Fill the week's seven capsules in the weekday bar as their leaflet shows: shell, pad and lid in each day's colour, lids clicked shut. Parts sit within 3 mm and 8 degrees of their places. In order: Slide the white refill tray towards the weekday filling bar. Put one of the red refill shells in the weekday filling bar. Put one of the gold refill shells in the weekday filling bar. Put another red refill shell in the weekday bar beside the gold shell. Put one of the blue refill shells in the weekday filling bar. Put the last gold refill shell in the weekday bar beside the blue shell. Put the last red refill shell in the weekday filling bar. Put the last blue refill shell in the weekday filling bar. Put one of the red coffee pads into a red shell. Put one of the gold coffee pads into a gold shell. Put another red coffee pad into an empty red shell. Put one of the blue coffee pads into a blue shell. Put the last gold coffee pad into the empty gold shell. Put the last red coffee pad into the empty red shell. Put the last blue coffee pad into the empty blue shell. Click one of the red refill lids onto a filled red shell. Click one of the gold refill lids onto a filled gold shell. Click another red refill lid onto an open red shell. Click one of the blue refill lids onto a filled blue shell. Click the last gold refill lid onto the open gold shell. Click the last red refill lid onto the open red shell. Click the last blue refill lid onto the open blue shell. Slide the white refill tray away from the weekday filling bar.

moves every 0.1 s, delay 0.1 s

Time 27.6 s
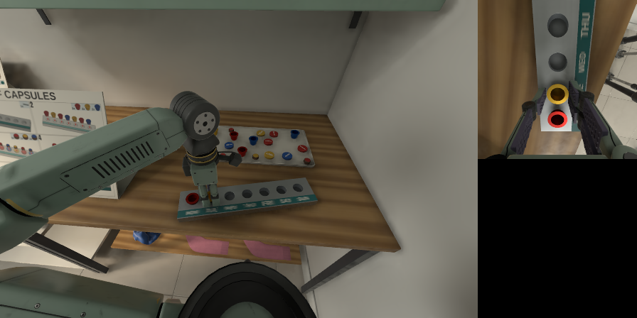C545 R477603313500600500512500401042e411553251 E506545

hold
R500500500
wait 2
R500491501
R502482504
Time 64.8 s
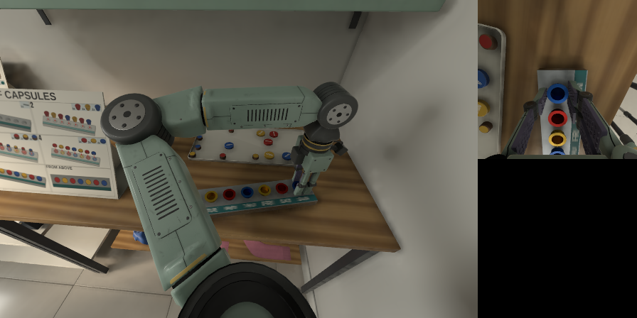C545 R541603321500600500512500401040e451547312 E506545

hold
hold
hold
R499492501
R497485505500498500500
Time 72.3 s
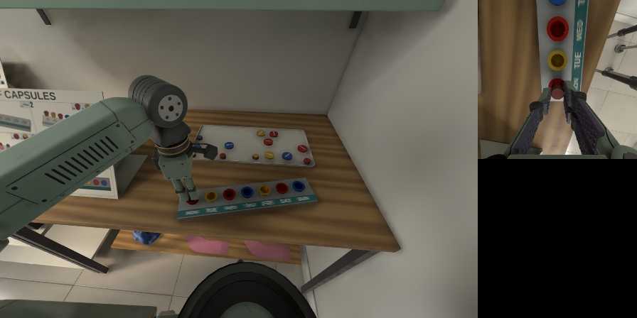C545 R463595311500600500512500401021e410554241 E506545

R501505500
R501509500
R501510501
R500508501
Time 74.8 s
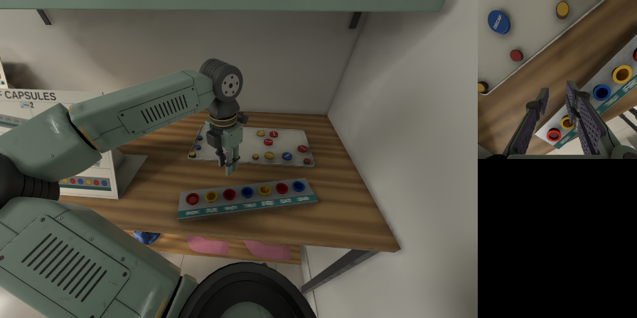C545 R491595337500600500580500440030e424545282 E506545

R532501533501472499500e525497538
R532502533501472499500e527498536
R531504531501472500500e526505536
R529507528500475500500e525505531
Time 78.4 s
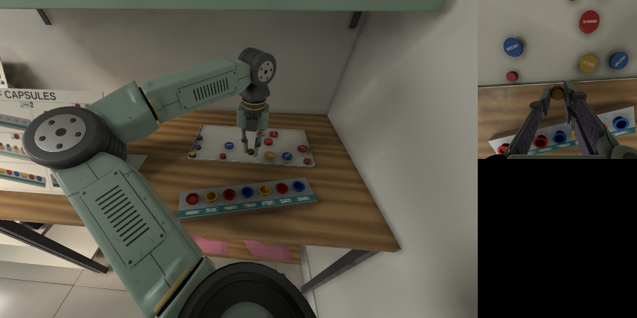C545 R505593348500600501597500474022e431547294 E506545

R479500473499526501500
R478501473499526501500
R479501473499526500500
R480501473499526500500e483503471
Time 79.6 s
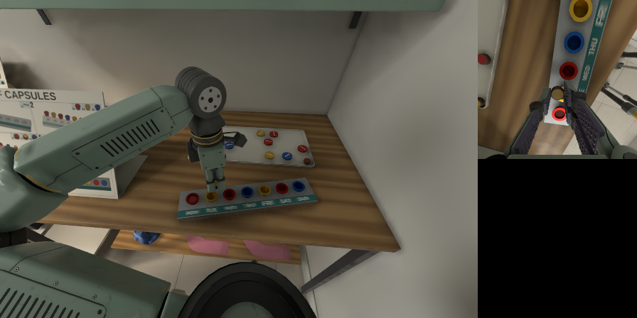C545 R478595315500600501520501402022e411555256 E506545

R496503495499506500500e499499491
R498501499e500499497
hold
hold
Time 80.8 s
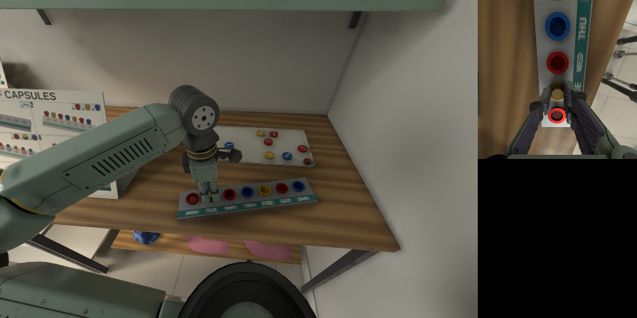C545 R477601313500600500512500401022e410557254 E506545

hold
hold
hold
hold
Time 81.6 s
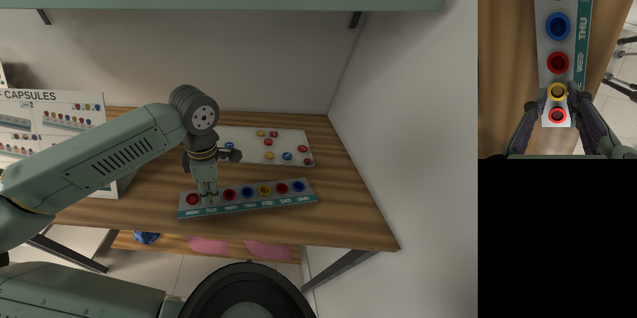C545 R477598313500600500514500401034e411555254 E506545

R502491520500481500500
R502494525500476500500
R502497527501475500500
R502498527501474500500
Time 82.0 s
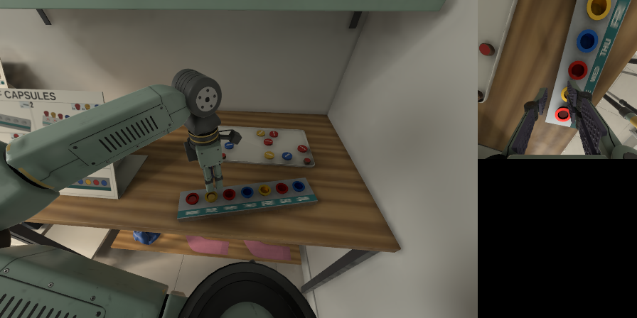C545 R478596323500600500544500410034e415548260 E506545

R503499527500474500500e508492520
R503500528500473500500e507500525
R503501528501473500500e508498522
R502500527501474501500e508497520
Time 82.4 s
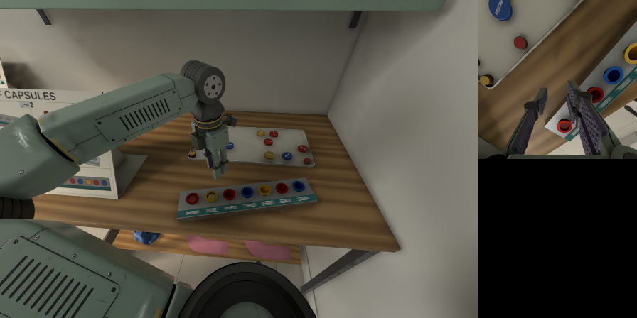C545 R479595335500600500576499434034e418545269 E506545

R503499527501474500500e507504523
R503500528501473500500e508503523
R502501528500473500500
R502501527500474500500e511496519
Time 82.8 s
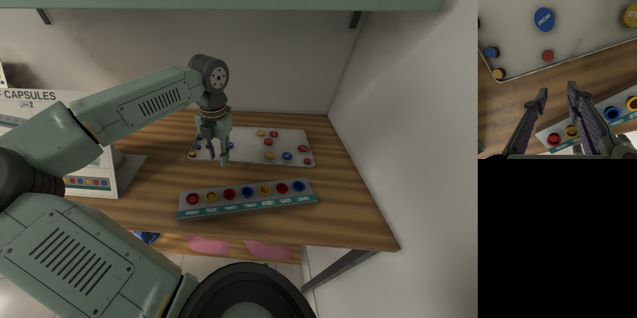C545 R481595346500600500595500468034e422545278 E506545

R503502527501474500500e508507522
R503505528501474500500e508508522
R503507526501475500500e510502519
R502508520501481501500
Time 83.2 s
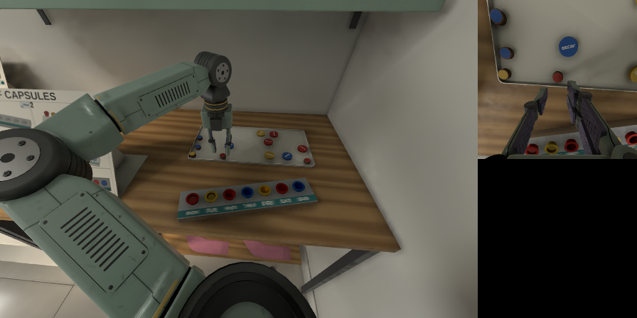C545 R482598358501600500600500505034e426547287 E506545

R501508513501487501500
R500505506500494500500
hold
R500500500
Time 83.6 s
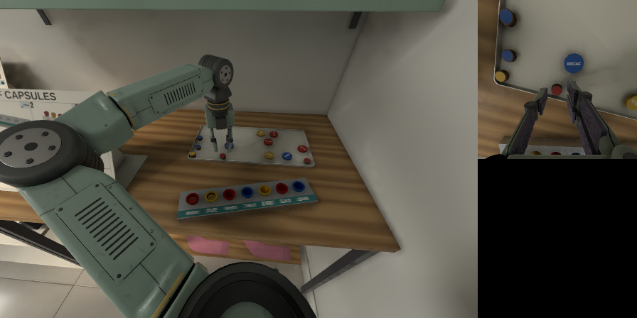C545 R482600361500600500599500517034e428547290 E506545

hold
R500501500
R500505499
R500510499
R500512499
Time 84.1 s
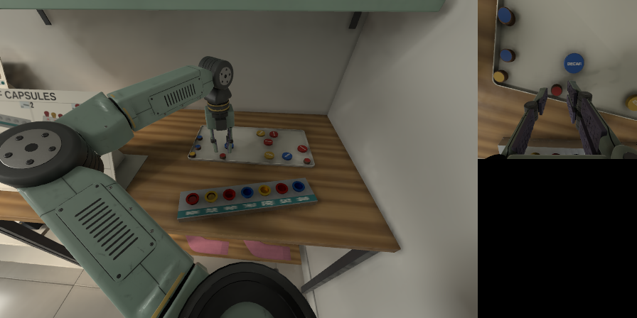C545 R482602361500600500599500517034e428548290 E506545

R499513500
R499510500
R500508500
hold
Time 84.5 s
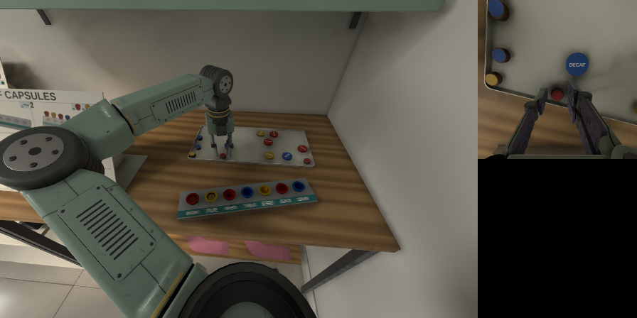C545 R482606361500600500599500517034e427550290 E506545

R500502500
R500501500501500500466
hold
hold
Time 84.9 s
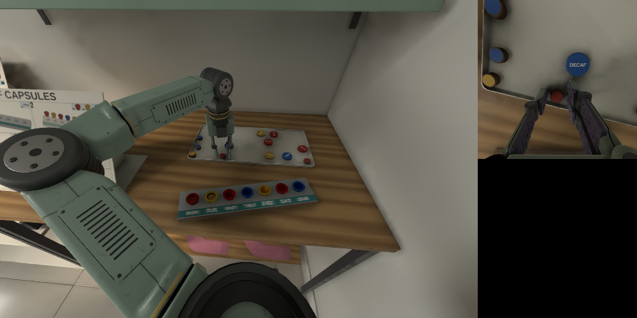C545 R482607361500600501599500517028e427550289 E506545

hold
hold
hold
hold
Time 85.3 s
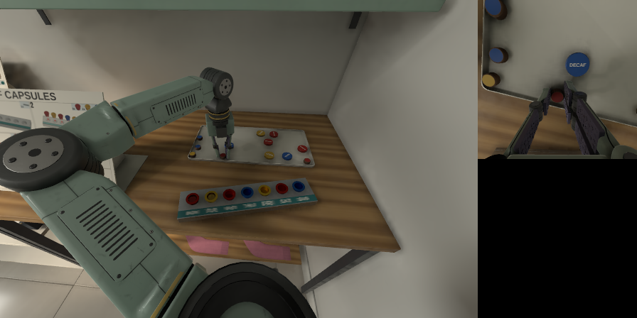C545 R482607361500600501599500517022e427550289 E506545

hold
hold
hold
R500491499
R500482497500502500500
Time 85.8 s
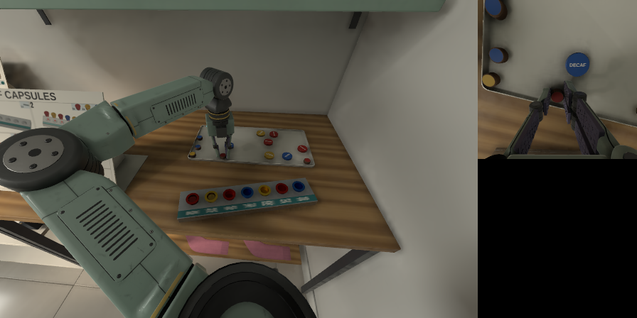C545 R482606361500600501599500517022e427549289 E506545

R502474490500509500500
R504473482499517500500
R505478478499523500500
R505486475499526500500
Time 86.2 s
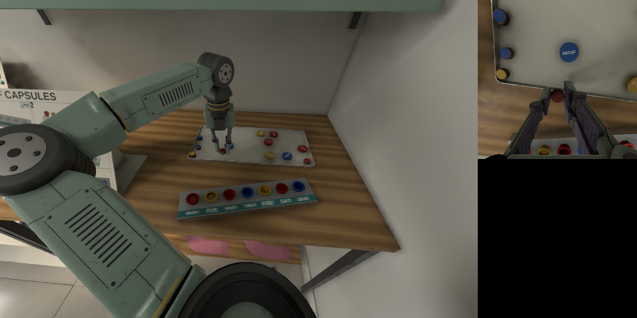C545 R483595355500600501600500495022e426546285 E506545

R505494474500526500500
R505498474500526500500
R505500473499527500500
R505500474499526500500
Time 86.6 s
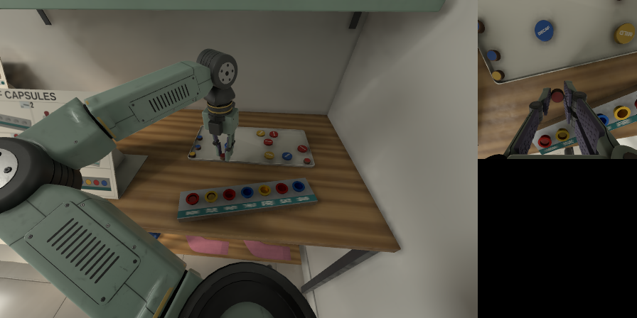C545 R485593343500600501590500457022e422549280 E506545

R506500474499526500500
R506500473499526500500
R505501475499525500500
R505501474500526500500e494505489
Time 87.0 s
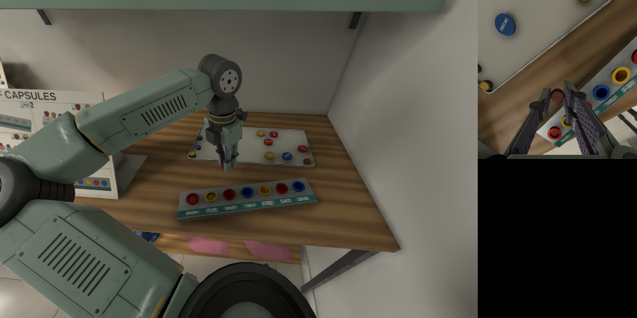C545 R487593332500600501568500427022e418553277 E506545

R505501473500527500500e495498485
R506501473499527500500e495501489
R506501475499526500500e496503492
R505503475499525500500e496497486
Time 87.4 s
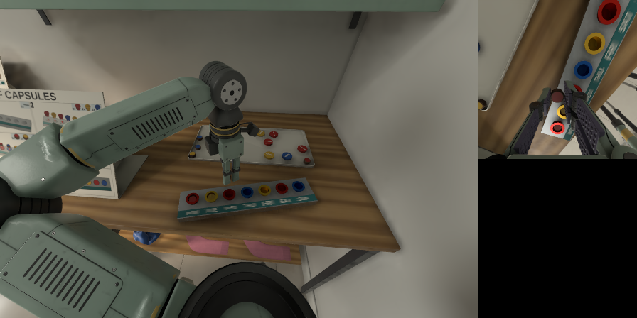C545 R490594321500600501534501406022e416553272 E506545

R504504480499520500500e496498488
R503504486499515500500
R502503493500508500500
R501501497
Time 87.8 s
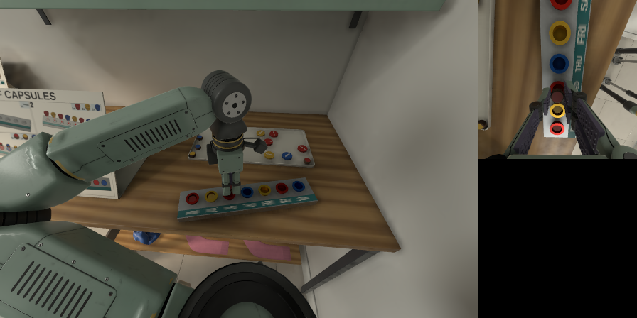C545 R491595314500600500512500401022e415553269 E506545

R500500499500500500500
hold
R500501501
R500505501
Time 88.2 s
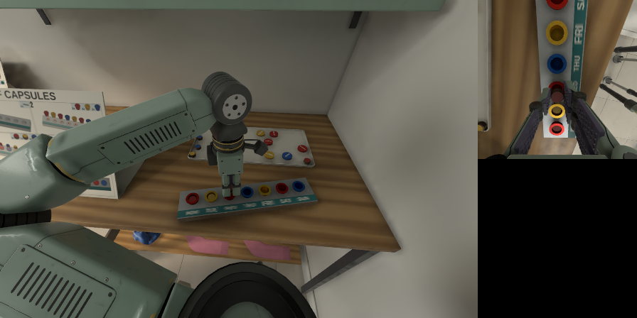C545 R491595314500600500512500401022e415554269 E506545

R500509501
R500510500
R500508500
R500506500
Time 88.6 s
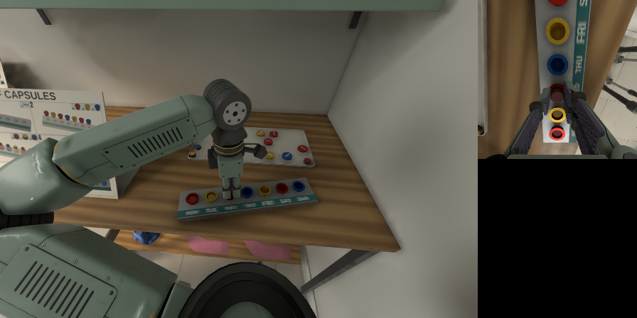C545 R491599314500600500512500401022e414555269 E506545

R500505500
R500504500
R500502500500500500512
hold
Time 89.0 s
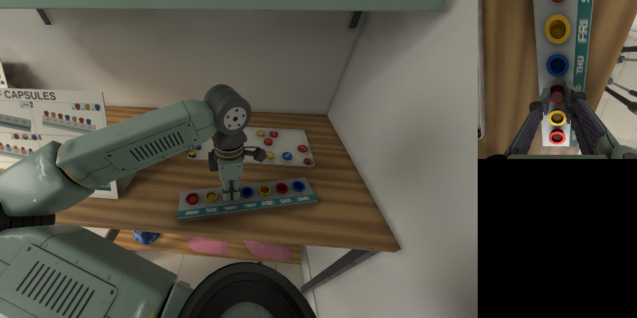C545 R491601314500600500512501401022e414556269 E506545

hold
hold
hold
hold
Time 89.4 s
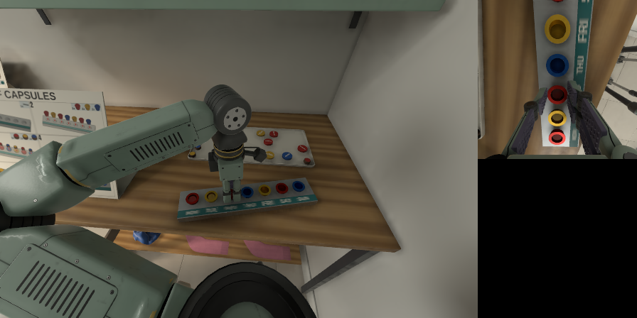C545 R491601314500600500512500401034e414556269 E506545

R499494501
R498488504
R492487514500502500500
R485490525500503500496e502498504
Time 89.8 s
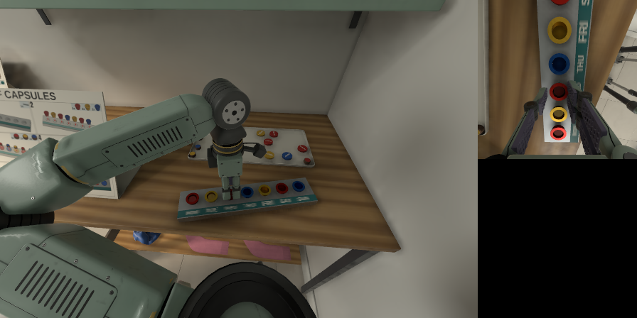C545 R489597317500600501511501401034e415555270 E506545

R479495537500504500500e504489501
R474497545500505500500e505490505
R472499549500505500500e505499513
R472500549501505500500
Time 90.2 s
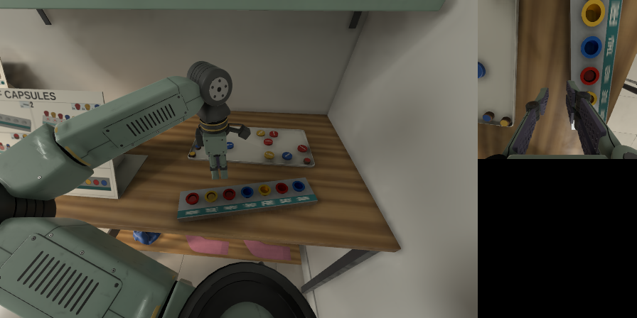C545 R480595335501600499504499400030e417553273 E506545

R472500550501505501500
R471500549501505501500
R471501550501505501500
R473503547501505501500
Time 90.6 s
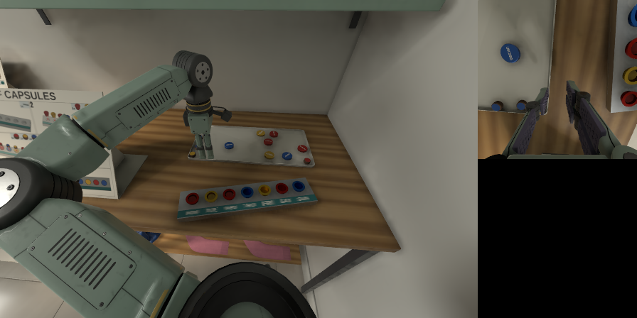C545 R468595356501600499497499400030e420555282 E506545

R475505544501504501500
R479508537501504500500
R486509525
R492509514
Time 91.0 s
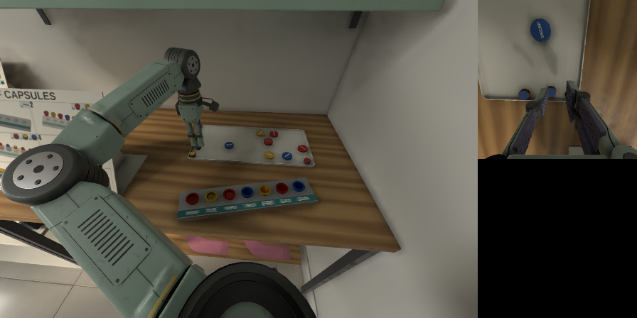C545 R460598371501600499492499400030e425558291 E506545

R497506507501501501500
hold
R500500500
hold
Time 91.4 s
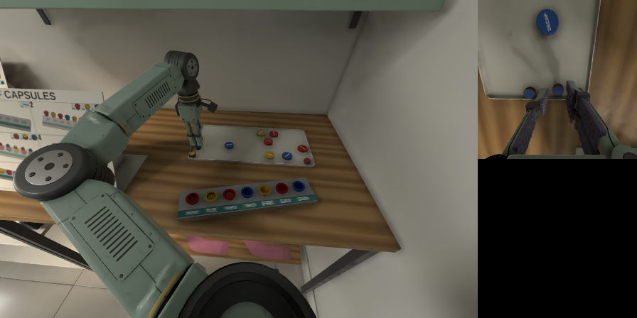C545 R459600373500600500491500400030e425559292 E506545

R500501500
R500505500500502500500
R500510499500504500500
R500513498500504500500
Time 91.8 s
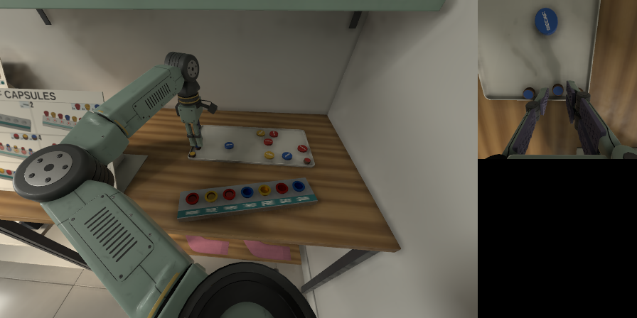C545 R459602373500600500488500401030e424560291 E506545

R500513499
R499510499500501500500
R499507500
R500504500
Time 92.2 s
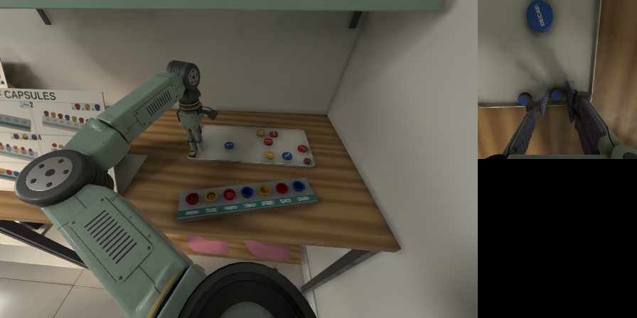C545 R458606372500600500486500401030e423562291 E506545

R501502500
hold
hold
R500500500500500500470
hold
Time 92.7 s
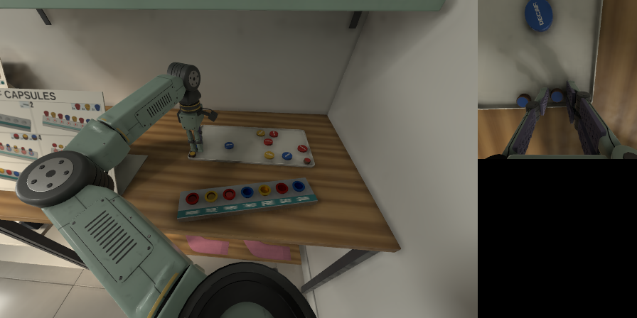C545 R459606372500600500486500401030e423562291 E506545

hold
hold
hold
hold
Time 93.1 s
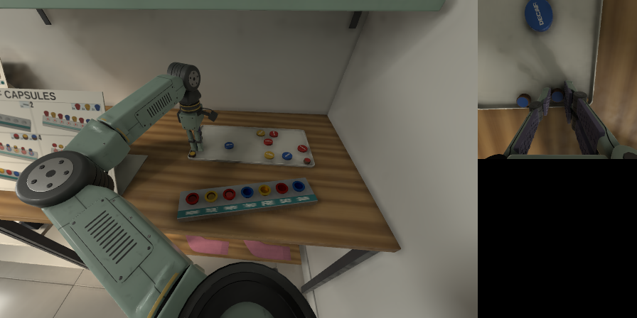C545 R459606372500600500486500401022e423562291 E506545

hold
hold
R500492500
R501483498
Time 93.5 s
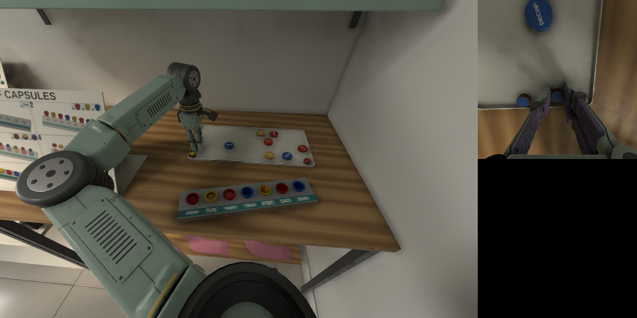C545 R459606372500600500486500401022e423562291 E506545

R507473491500499500500
R514470483500497500500
R524475472500496500500
R530486464500495500500
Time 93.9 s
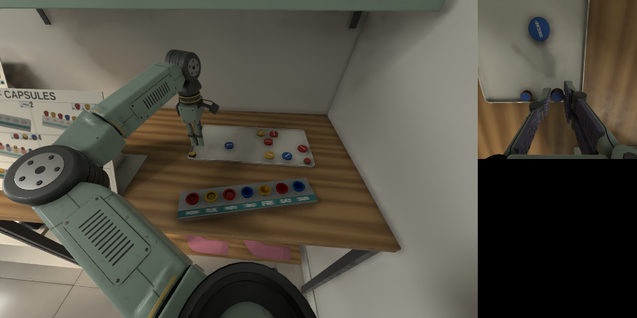C545 R463595367500600501489501401022e423556288 E506545

R532495460499495500500
R533499460499495499500
R534500460499495499500
R534501459499494499500
